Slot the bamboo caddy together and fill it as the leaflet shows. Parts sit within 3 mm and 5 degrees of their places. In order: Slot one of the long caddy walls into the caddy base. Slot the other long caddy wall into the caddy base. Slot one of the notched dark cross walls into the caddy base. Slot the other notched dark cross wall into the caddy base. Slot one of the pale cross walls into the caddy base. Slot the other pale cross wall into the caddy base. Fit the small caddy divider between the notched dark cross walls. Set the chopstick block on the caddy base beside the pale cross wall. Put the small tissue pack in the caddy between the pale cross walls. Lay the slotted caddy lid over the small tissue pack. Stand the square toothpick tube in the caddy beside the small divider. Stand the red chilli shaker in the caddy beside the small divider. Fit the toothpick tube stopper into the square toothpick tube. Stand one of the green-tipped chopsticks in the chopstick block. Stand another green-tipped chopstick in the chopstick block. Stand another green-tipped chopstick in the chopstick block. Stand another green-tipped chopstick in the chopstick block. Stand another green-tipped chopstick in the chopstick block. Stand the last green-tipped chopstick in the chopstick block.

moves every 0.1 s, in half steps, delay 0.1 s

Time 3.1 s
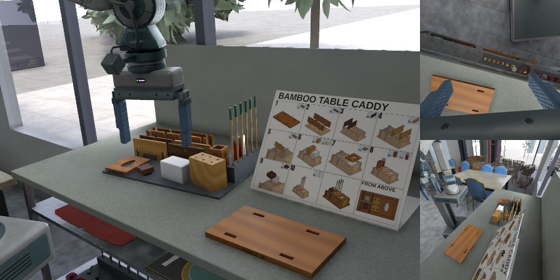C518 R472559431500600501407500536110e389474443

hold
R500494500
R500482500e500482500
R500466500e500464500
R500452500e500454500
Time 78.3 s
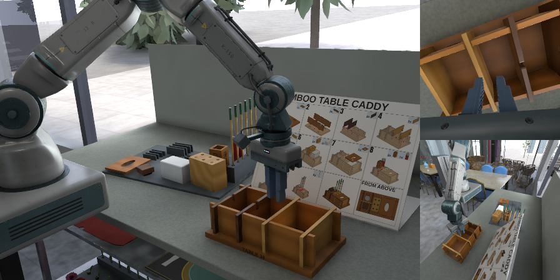C518 R528608470500600501445499583018e468491490

R430496585498530501500
R431498586498530501500
R434498589500530500500
R437496589500530500500
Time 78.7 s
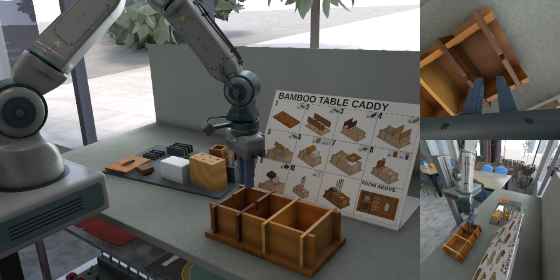C518 R513607489500600500465500594018e458484502

R438496591500530500500
R442498593500530500500e446490561
R445498594500530500500e444496562
R446498596501530502500e444498557
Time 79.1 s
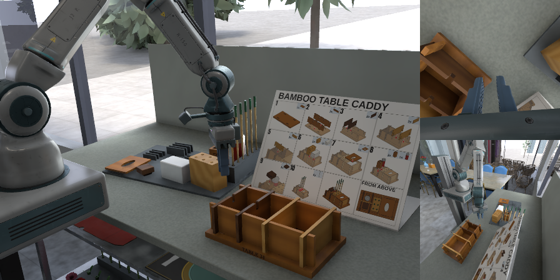C518 R500607508500600500487500599018e446480514

R449496598501530502500
R452496599500530500500
R453498601500530500500
R456498601500530500503
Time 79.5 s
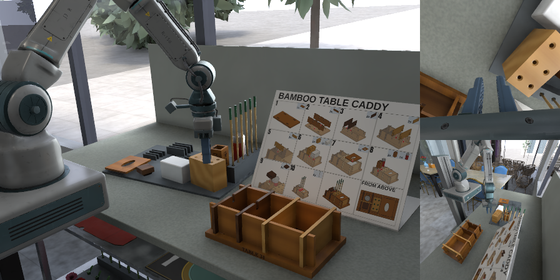C518 R489606529499600500509500600018e434480526

R460498601500530500500
R462498603500530500500
R460498604500530500500
R460498604502528499500
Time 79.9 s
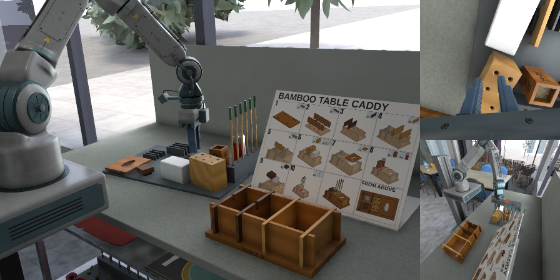C518 R480606551499600500531501595021e422483537

R462498603502530499500e447530544
R464502599501530502500
R469520584500524500500
R478540560500516500500
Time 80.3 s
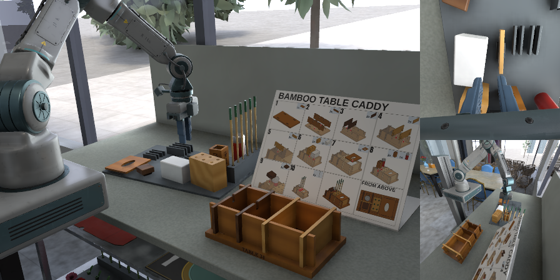C518 R472606573498600500550501587021e411490546

R487546533502510499500
R497540511
R500522500
hold
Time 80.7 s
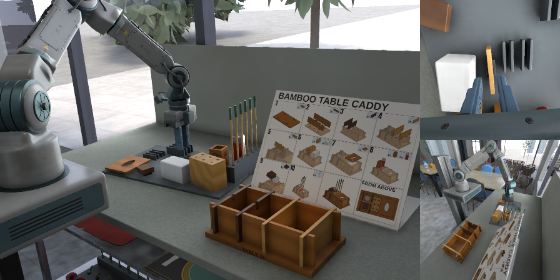C518 R470615579499600500555501583021e410497552

hold
hold
R504520500501498502500
R506540499
